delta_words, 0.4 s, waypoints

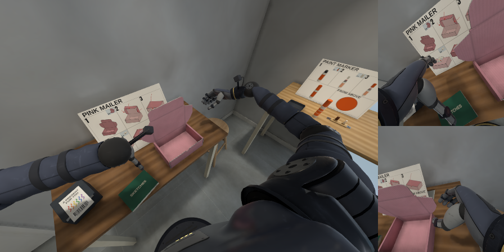R 98 432 557, -72 62 -32, -41 0 91, 44, tips 15 18 125, 21 77 125, 4 77 125, -12 77 122, -27 79 109. L -234 470 265, 6 100 7, 70 1 -71, 96, tips 15 33 110, 21 -126 110, 4 -127 112, -13 -127 108, -29 -120 90. Base. Camera 648, 0 74 68, 100 0 0

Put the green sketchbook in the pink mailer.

R left 43 down 36 away 53 tipaway 0 open 1t500500500i500500500r500500500 L down 61 near 34 tipaway 1 ccw 4 tipright 1t500499500i500500500m500500499r500500500l499497498 B500500500
